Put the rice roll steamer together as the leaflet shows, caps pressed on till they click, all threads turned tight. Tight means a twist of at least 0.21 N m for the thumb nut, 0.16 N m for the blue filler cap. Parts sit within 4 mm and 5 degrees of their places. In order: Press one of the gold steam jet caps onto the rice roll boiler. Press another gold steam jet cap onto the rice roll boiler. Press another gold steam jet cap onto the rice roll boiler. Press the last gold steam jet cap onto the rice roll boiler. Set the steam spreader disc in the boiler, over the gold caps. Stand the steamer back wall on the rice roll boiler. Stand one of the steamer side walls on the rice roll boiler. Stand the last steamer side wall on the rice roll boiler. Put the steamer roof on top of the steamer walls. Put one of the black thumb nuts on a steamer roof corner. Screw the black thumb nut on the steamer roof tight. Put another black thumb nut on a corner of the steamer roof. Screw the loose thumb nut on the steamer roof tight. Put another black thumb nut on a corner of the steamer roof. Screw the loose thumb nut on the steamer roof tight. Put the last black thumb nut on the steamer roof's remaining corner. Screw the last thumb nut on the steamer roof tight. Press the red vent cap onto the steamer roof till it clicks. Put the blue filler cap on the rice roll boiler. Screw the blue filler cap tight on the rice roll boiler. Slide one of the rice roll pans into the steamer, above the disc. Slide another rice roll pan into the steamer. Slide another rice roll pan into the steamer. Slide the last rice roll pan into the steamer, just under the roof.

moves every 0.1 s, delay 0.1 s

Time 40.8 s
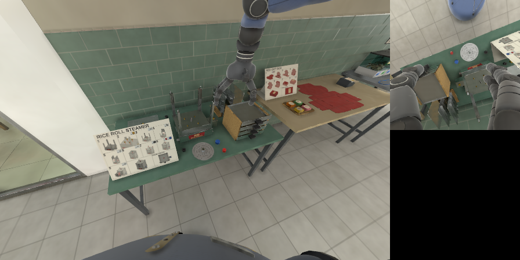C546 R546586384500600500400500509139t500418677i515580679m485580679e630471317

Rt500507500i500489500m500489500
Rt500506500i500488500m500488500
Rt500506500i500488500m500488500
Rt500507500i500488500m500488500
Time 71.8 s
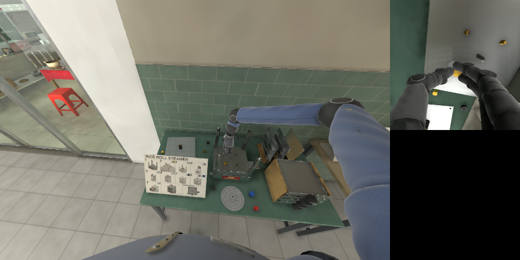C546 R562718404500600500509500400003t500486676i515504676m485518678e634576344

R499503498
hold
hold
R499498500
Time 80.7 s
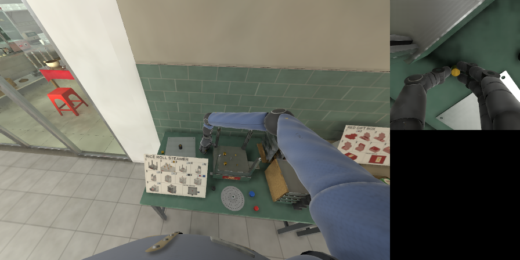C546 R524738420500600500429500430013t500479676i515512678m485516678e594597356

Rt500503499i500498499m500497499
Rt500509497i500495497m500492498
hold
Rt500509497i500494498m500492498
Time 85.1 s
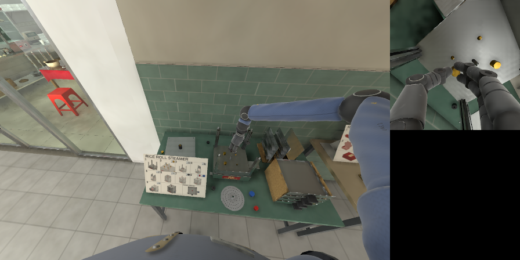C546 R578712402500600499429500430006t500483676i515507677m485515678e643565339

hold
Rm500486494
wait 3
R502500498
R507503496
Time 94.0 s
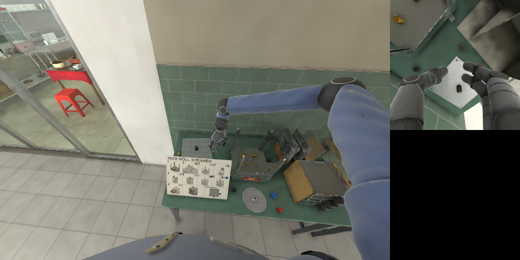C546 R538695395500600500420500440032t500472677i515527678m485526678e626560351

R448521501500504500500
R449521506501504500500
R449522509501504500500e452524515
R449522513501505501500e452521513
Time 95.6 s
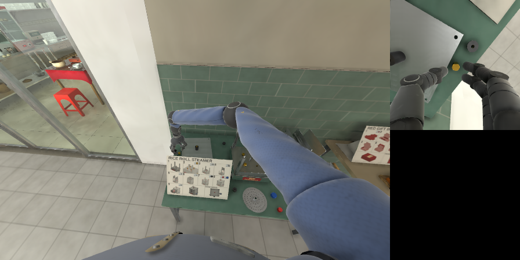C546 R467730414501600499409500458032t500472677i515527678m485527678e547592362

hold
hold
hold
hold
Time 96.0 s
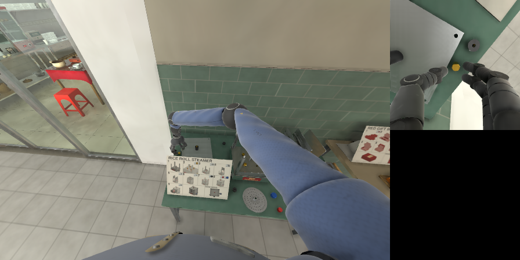C546 R467732415500600500409500458032t500472677i515527678m485527678e546594361

hold
R500499499
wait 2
R500499498
hold
R500500499
R500507499
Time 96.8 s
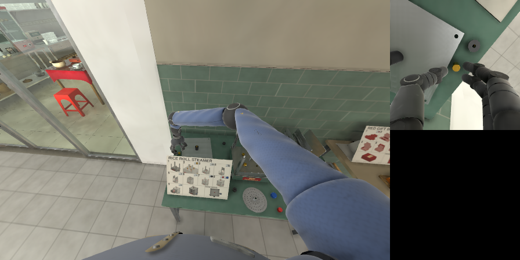C546 R467732414500600500409501458032t500472677i515527678m485527678e546594362

R499513498500501500500
R499515498
R499512498
R500507499
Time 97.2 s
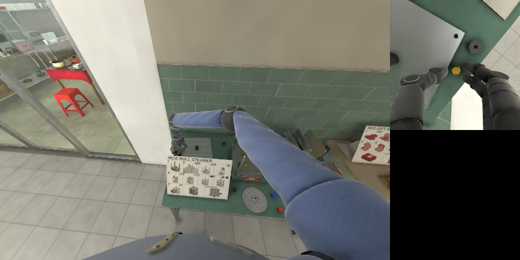C546 R467736414500600500409500458032t500472677i515527678m485527678e545597360

hold
hold
hold
Rt500506500i500495500m500495500
hold
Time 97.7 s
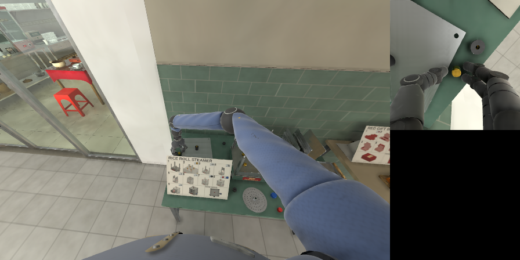C546 R467739414500600500409500458032t500472677i515527678m485527678e544598360

Rt500506500i500495500m500495500
Rt500506500i500495500m500494500
Rt500506500i500495500m500495500
Rt500506500i500495500m500494500
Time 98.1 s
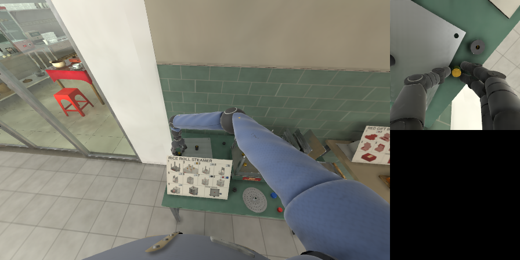C546 R467739414500600500409500458019t500480677i515521678m485521678e544598360

Rt500501500i500494500m500499500
Ri500494500
Ri500494500
Ri500494500
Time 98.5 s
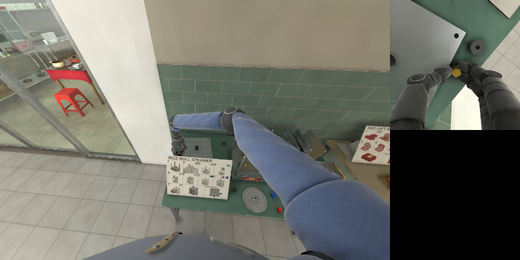C546 R467738414500600500409500458012t500482677i515515678m485519679e544598360

Rt500505499i500498499m500496499
Rt500511496i500494497m500491497
Rt500515494i500492496m500488496
Ri500492496
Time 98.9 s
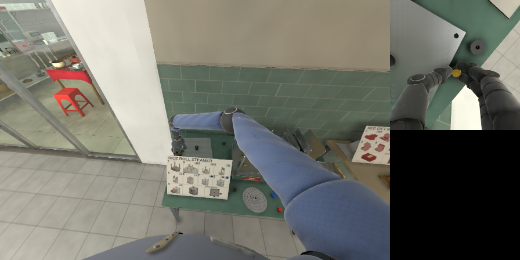C546 R467738414500600500409500458009t500484677i515512678m485518679e544598360

Rt500513494i500492496m500487495
Rt500513494i500492497m500486495
hold
Rt500514494
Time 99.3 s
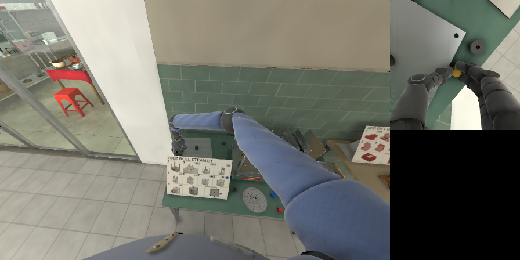C546 R467739414500600500409500458006t500485676i515510677m485518679e544598360

Ri500492497m500485494
R499494499
R500485498t500515494
R507476497i500491496m500484494
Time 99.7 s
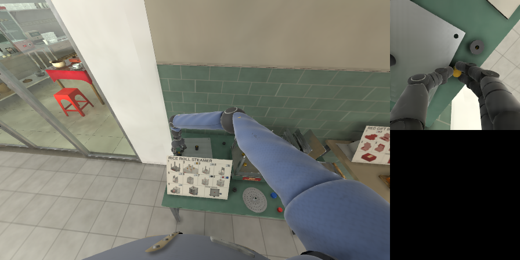C546 R467737414500600500409500458006t500485676i515510677m485518678e545598360

R518472495499501500500t500516493e526480507
R532473493499502500500i500490496m500483493
R542474490499503500500t500517492m500482493
R549475488499503500500
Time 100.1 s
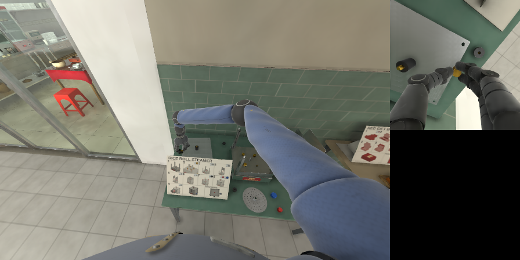C546 R476727412500600500408500460006t500485676i515509677m485518678e556590363

R550475488499503500500
R550476488499503500500e554483497
R550475487499504500500e553482495
R549475487499504500500e551481493
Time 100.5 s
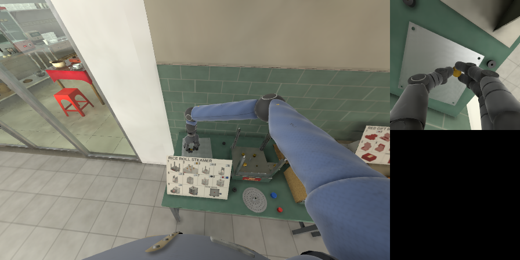C546 R497716407500600500407500464006t500486676i515509677m485518678e580583363

R549476487499503500500
R550475488499503500500
R550475488499503499500
R549475488499504499500
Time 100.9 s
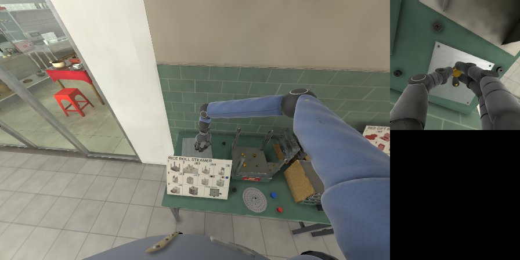C546 R518707402499600500405499469005t500486676i515509677m485518678e603575359

R549475488499504500500e545482483
R550476488499503500500
R549475488500503499500
R550475487499503499500
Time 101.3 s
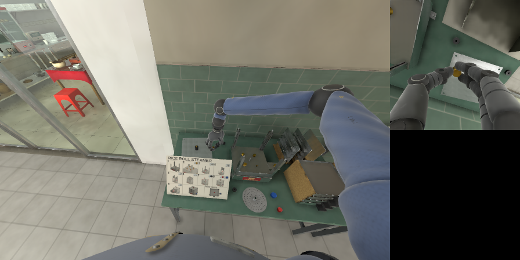C546 R539696398499600500404500474005t500486676i515509677m485518678e623567352

R549475488499503500500e541483475
R550478488499503500500e539484474
R551482488500504500500e541487470
R551492487500504500500e538494469
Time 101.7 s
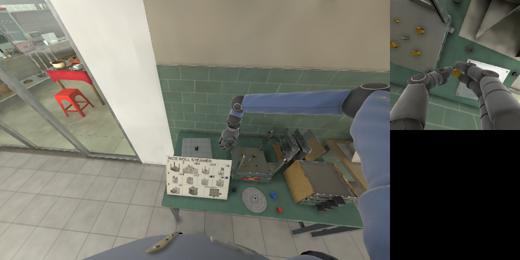C546 R560688393499600500402500478005t500486676i515509677m485518678e642560341

R553501486499504499500
R552510488499504499500
R549522487499503500500
R547525489500503500500i500492497m500481492
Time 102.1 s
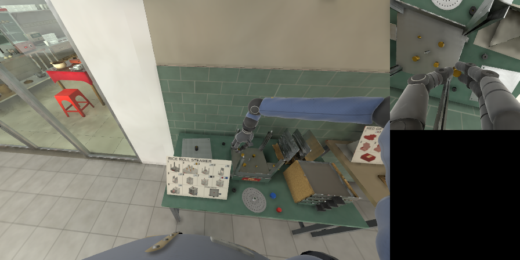C546 R582691388500600499401500484005t500486676i515509677m485518678e657560328

R545527489501503499500e522510475
R544528488501504499500
R542526489
R538522490500503500500
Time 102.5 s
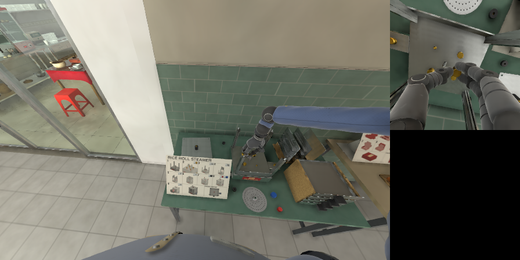C546 R602701384500600500401500489005t500486676i515509677m485518678e666563316

R531521491
R522517494500502500500e506507490
R512514496
R505508498
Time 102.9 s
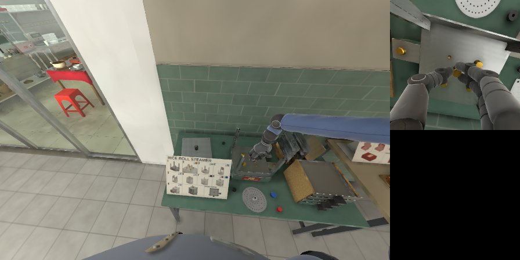C546 R614711381499600499400499492005t500486676i515509677m485518678e671568309

hold
R499499499
hold
hold
hold
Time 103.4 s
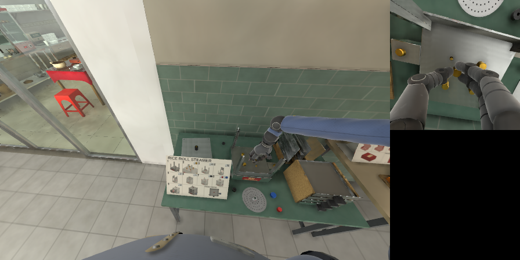C546 R615713381500600499400500492005t500486676i515509677m485518678e672569309

hold
hold
R498498499
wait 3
R502500496
R505502492
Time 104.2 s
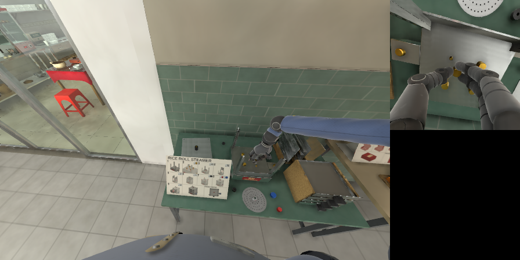C546 R615713381500600499400500492005t500486676i515509677m485518678e671569309

R507504488
R508505487
R506507491
R503507495
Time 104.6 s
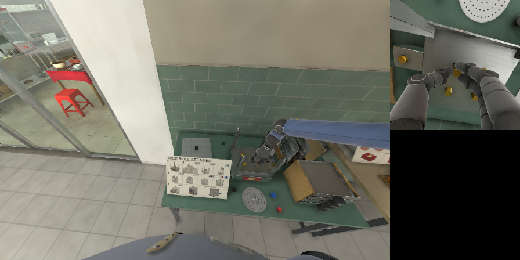C546 R618716376500600499400500492005t500486676i515509677m485518678e674569306

R500506498
R499505499
R499504499
R499502498
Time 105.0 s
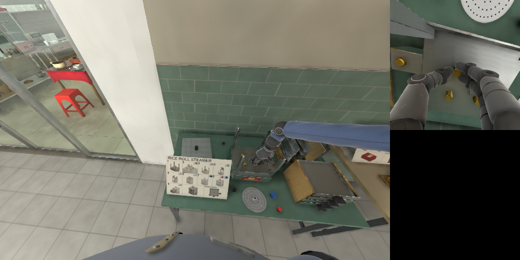C546 R619719376500600499400500492005t500486676i515509677m485518678e674571305

hold
R498500499
hold
Ri500493497
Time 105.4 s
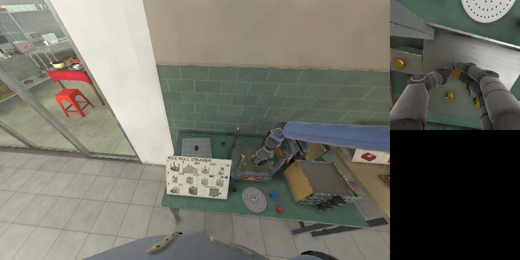C546 R619720376500600499400500492005t500486676i515509677m485518678e674572305

hold
R498500500501500500500
R498502500
R498504499
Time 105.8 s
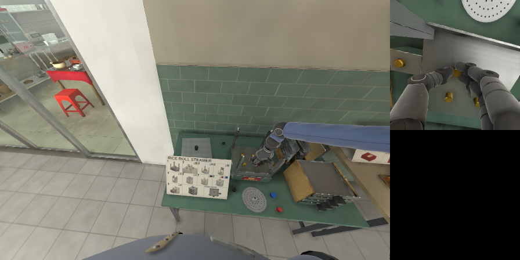C546 R619720376500600500400500492005t500486676i515509677m485518678e674572305

R498506500
R498506500
R498506500
R498506500
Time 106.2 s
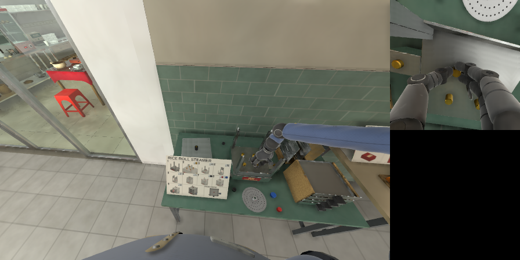C545 R619722376500600500400500492005t500485676i515508677m485517678e673573306

Rt500518492i500490496m500485495
hold
hold
R498501500t500509496i500495498m500492497e499499502
R499497499t500499500i500501500m500499500
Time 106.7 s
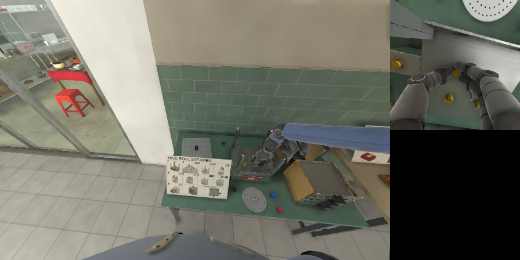C545 R619722376500600500400500492005t500485676i515508676m485517678e674573306

R499497499t500499500i500502500m500501500
Rt500498500i500503500m500503500
R498497500t500497500i500504500m500504500
Rt500492500i500513501m500508500
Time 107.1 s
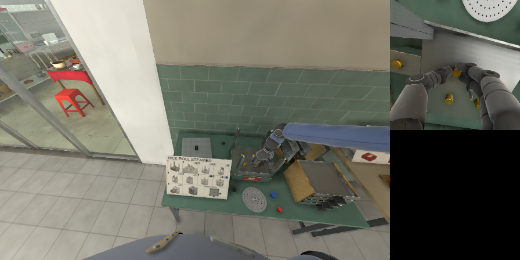C546 R619721375500600500400500492010t500482676i515510676m485519678e674572305

Rt500490500i500517501m500509500
Rt500493500i500515501m500504500
Rt500497500i500506501
hold
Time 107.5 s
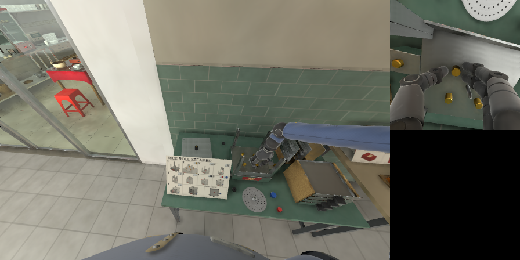C546 R619721376500600500400500492032t500473676i515526678m485527678e673572306

R500499498m500499500
Ri500499500
hold
hold
R499490499t500497500i500503500m500503500
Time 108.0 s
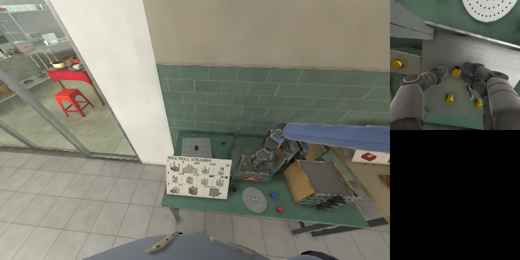C546 R619721375500600500400500492031t500473676i515526678m485526678e674572305

R499480499
R499470499t500498500
R499464498i500501500
R493459493e507481492
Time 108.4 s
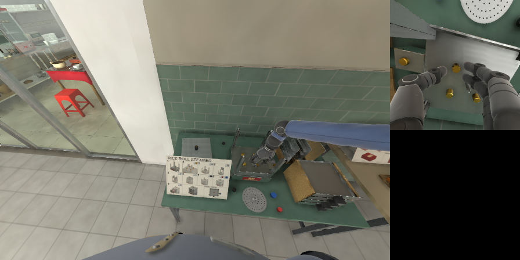C546 R619714375500600500400500492036t500470677i515528678m485528678e675569303

R485460486e506482493
R474474477e503492496
R466491468e500500500
R464503462
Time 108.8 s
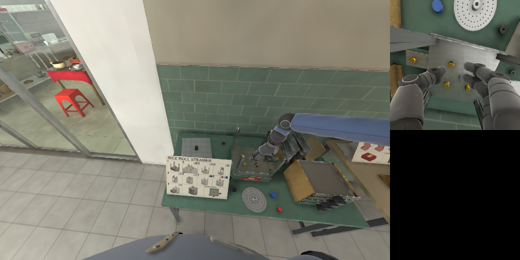C545 R613700370500600501400500492036t500470677i515529678m485529678e678562300

R468508459
R477510453
R486509450e507509484
R495509448e511506477
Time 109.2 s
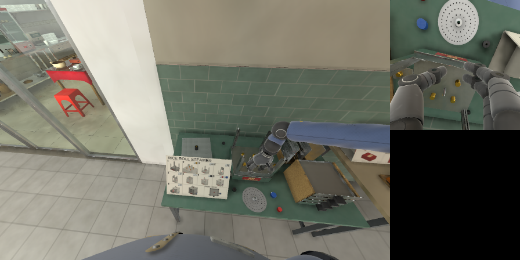C546 R601702353500600501400500492036t500470677i515529678m485529678e679565298

R502510449
R506517452
R507525458
R505534472
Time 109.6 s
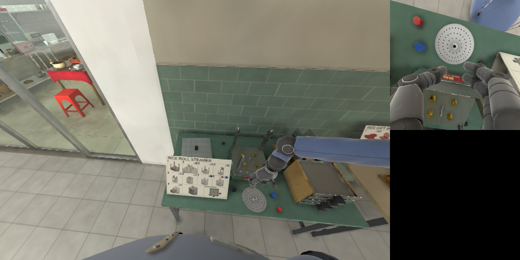C545 R601708333500600500400500492036t500470677i515529678m485529678e684569288

R502538486e498518497
R500537495e495516505
R498530499
R499521499
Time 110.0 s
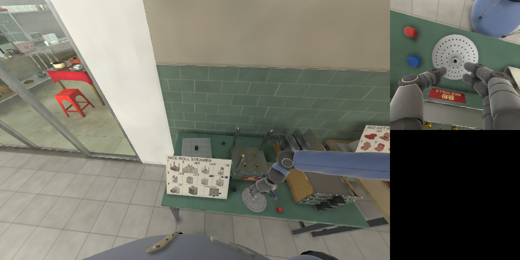C545 R603724325500600500400500492036t500470677i515529678m485529678e683576287

R500513498
R499506498
hold
hold
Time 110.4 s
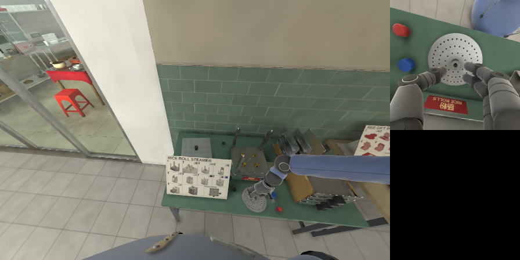C545 R603731325500600500400500492036t500470677i515529678m485529678e682579288

hold
hold
hold
R499498500
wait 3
R499507498
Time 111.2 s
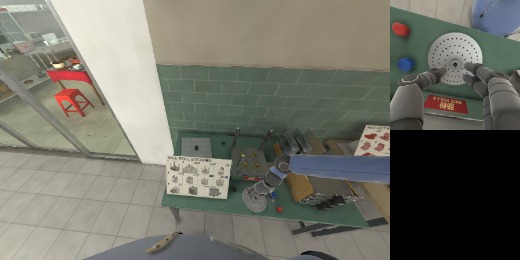C545 R603730325500600500400500492036t500470677i515529678m485529678e682579288

R500515497
R500516497
R500512497
R500507497
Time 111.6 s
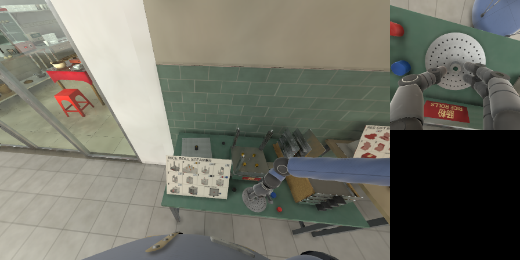C545 R603736324500600500400500492036t500470677i515529678m485529678e681582288

hold
hold
hold
Rt500505500i500495500m500495500
hold
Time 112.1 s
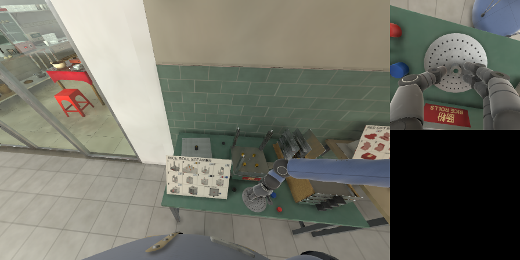C545 R603738324500600500400500492036t500470677i515529678m485529678e681583288

R499498500t500505500i500495500m500495500
Rt500505500i500495500m500495500
Rt500505500i500495500m500495500
Rt500505500i500495500m500495500
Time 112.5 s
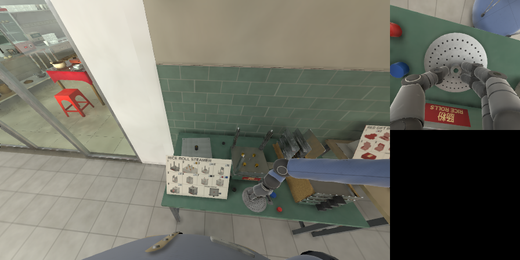C545 R603738324500600500400500492025t500476676i515523678m485523678e681583288

R499499499t500505500i500495500m500495500
Rt500499500i500500499m500495500
Rt500499500i500500499m500495500
Rt500502499i500498499m500500499
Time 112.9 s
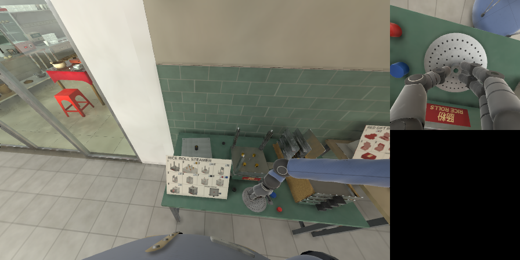C545 R603738324500600500400500492017t500479677i515521679m485517678e681583288

Rt500513495i500489497m500493497
Rt500522491i500482494m500486494
Rt500516494i500486495m500490496
Rt500516494i500484495m500491497
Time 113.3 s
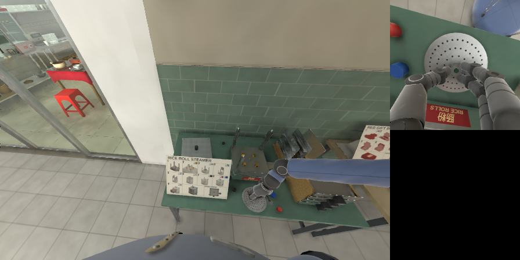C545 R603738324500600500400500492011t500482676i515520678m485512676e681583288

Rt500518492i500481493m500491496
Rt500520491i500480493m500490496
hold
R499493499e500495501
R499484499i500480492
R499474500
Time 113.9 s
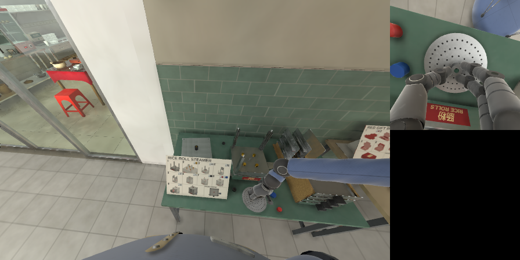C545 R603736324500600500400500492010t500483676i515520678m485511676e681583288

R499464499
R499456499t500522489i500476490m500489495
R499449499t500525488i500474489m500487495e509475488
R499445502t500527486i500472488m500485494e507472491
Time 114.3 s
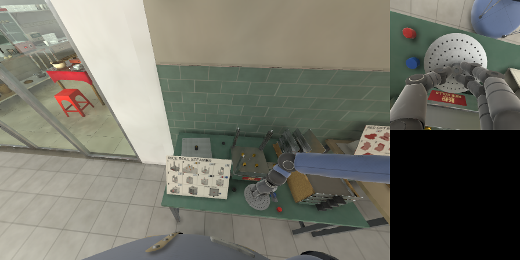C545 R603721324500600501400500492010t500483676i515520678m485511676e685576284

R499444506i500472487m500486494
R500450517499500499500i500471487m500487494
R502461532
R503477545
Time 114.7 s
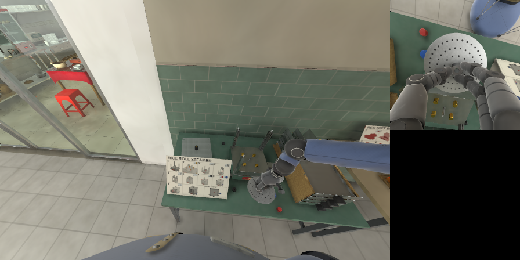C545 R603700329500600501400500492009t500484675i515520678m485509676e687565281

R504491552e488494527
R504501554e486495531
R504504555
R504504554
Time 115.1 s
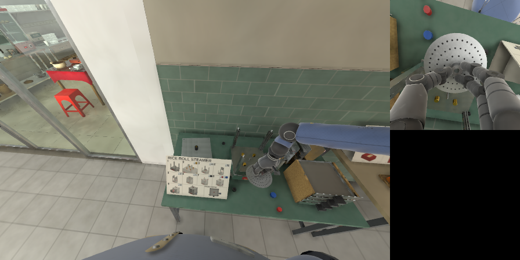C545 R605697351500600499400500492009t500484675i515520678m485509676e683562292

R503504553m500488495
R503504552e482503529
R503504551e481502529
R503503546e482503526
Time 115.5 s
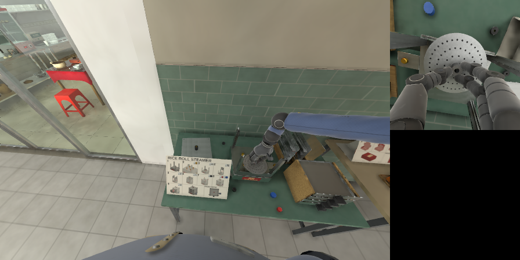C546 R607700373500600499400500492009t500484675i515520678m485509676e675563305

R502503538e486504519
R502505526i500470486m500489495e489505514
R501507515e493506508
R500506506e495505506
